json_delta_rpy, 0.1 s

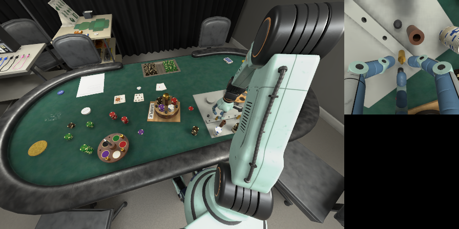R 292 -292 843, 0 0 -100, -2 100 0, 26, tips 0 -21 146, 18 10 146, -18 10 146. Base. Camera 39 179 1477, 51 -25 -83, -44 -90 0

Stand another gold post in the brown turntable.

{"arm": {"position": {"x": -0.3, "y": -0.4, "z": -7.5}}}
